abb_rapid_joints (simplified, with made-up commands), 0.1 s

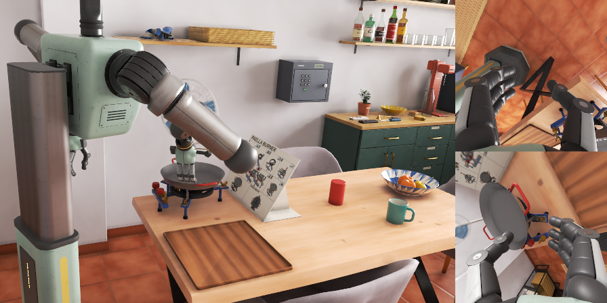R joints 45 29 -67 126 -83 -59 -55, 432 -9 240, 46 30 -84, -66 -52 -54, 59, tips 0 -40 145, 23 38 147, 0 37 147, -23 38 147. L joints -1 106 -60 142 -33 -30 -48, 172 396 183, 1 0 -100, 96 28 1, 55, tips 0 37 145, 23 -35 146, 0 -36 147, -23 -35 146. Torso joints 882. Base. Camera -552 -1164 789, 68 67 -29, 71 -70 6
T_ROB_R: MoveAbsJ [44.6,29.4,-67.2,125.7,-82.5,-58.7,-54.8], v10, fine, tool0;
T_ROB_R: g_MoveTo 59.4;
T_ROB_R: Set_thumb [0.0,-39.7,144.7];
T_ROB_R: Set_index [23.0,37.8,146.8];
T_ROB_R: Set_middle [0.0,37.4,146.5];
T_ROB_R: Set_ring [-23.0,37.8,146.6];
T_ROB_L: MoveAbsJ [-0.6,105.6,-59.7,141.9,-32.6,-29.9,-47.6], v10, fine, tool0;
T_ROB_L: g_MoveTo 55.1;
T_ROB_L: Set_thumb [0.0,36.9,144.7];
T_ROB_L: Set_index [23.0,-34.8,146.5];
T_ROB_L: Set_middle [0.0,-35.9,146.8];
T_ROB_L: Set_ring [-23.0,-35.4,146.5];
Set_torso [882.2];
Set_base [0.0,0.0,0.0];

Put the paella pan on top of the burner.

Stop;
